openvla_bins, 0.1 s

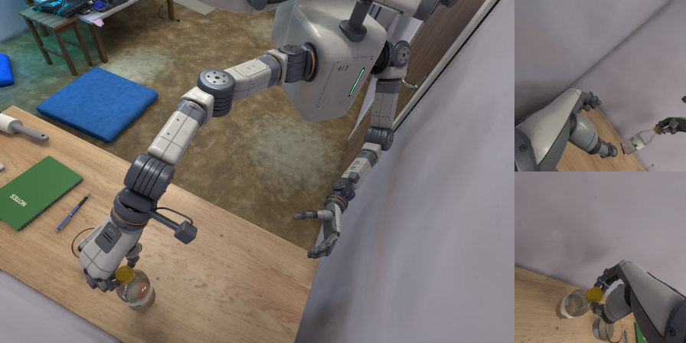R -257 193 518, -19 61 77, -60 55 -58, 21, tips 13 24 123, 22 62 125, 6 58 125, -10 43 56, -22 41 51. L 128 165 729, -93 18 -33, -34 -78 53, 85, tips 15 3 125, 21 -97 125, 4 -97 125, -12 -97 121, -28 -98 106. Camera 792, 15 -58 -80

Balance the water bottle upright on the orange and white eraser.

128 128 128 128 128 128 20 127 119 130 128 135 130 128 131 129 128 128 128 128 128 128 128 128 128 128 128 128 227 128 128 128 128 128 128 128 128 128 128 128 128 128 128 128
